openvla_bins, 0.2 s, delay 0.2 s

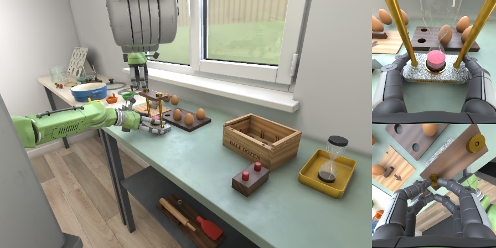R -188 -158 846, 5 90 43, 1 43 -90, 9, tips 18 -11 145, 18 14 146, -18 6 144, -18 -6 144. L -144 -6 871, 68 9 73, 68 28 -67, 102, tips 19 64 149, 18 -55 151, -18 -72 146, -18 80 143. Base. Camera 390, -4 -90 -43

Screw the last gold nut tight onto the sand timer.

132 126 132 133 209 167 0 128 129 127 128 126 127 128 126 127 128 130 127 128 128 128 128 128 128 176 128 128 128 128 127 128 128 127 128 128 128 128 128 128 128
